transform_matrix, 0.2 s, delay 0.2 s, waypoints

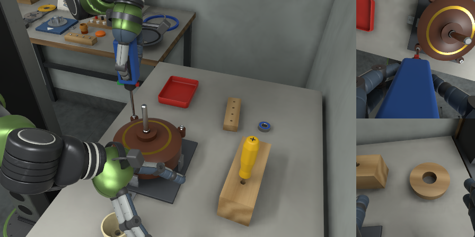R 534 -284 122, 77 -1 -64, -1 -100 0, 126, tips 0 -75 145, 12 74 147, -12 74 146. L 355 -32 226, -11 4 -99, 16 -99 -6, 35, tips 0 24 143, 12 -28 146, -12 -28 146. Base. Camera 652 -562 597, -24 71 -66, 95 32 0
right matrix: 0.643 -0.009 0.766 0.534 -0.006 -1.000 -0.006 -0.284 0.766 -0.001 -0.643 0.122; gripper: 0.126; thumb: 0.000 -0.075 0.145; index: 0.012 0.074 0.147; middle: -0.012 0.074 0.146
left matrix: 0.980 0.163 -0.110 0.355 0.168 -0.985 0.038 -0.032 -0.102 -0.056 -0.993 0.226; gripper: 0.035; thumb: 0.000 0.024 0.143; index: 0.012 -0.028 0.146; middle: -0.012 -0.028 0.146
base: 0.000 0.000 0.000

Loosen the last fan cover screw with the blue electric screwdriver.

right matrix: 0.644 -0.013 0.765 0.534 -0.007 -1.000 -0.010 -0.285 0.765 0.001 -0.644 0.121; index: 0.012 0.074 0.146
left matrix: 0.980 0.164 -0.113 0.355 0.169 -0.985 0.037 -0.031 -0.105 -0.055 -0.993 0.221; gripper: 0.020; thumb: 0.000 -0.016 0.120; index: 0.012 0.009 0.131; middle: -0.012 0.009 0.131
